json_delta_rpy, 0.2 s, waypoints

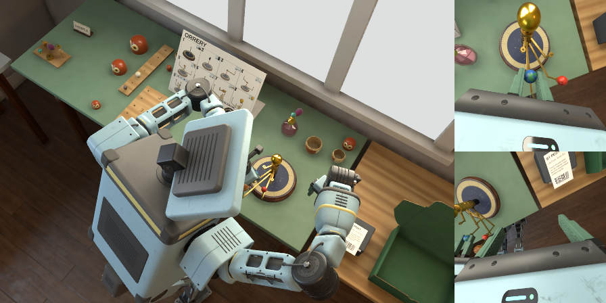R 447 -339 301, -1 0 -100, 0 -100 0, 110. L 390 -73 189, 44 -12 -89, -27 -96 0, 23. Base. Camera -150 -503 1635, 32 35 -88, 76 -65 2

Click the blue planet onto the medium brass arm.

{"right": {"position": {"x": 0.0, "y": 0.0, "z": 0.2}}, "left": {"position": {"x": 0.0, "y": -0.1, "z": -4.2}, "grip": 0.01}}
